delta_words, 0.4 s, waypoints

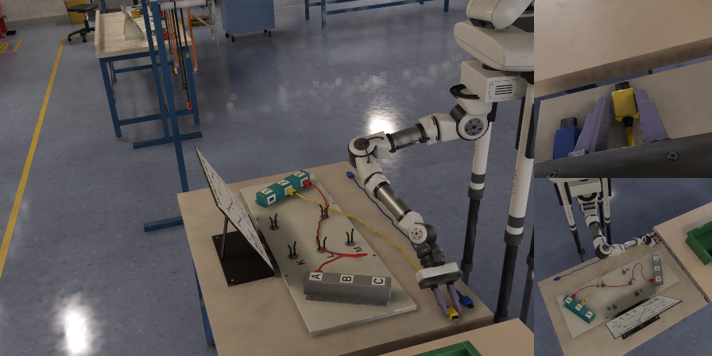R 424 1062 1198, 19 60 -78, -97 0 -23, 29. Base. Camera 1080, -4 46 89, 100 8 0

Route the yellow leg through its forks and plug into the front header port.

R left 1 up 9 away 1 tipaway 0 close 29 B500500500
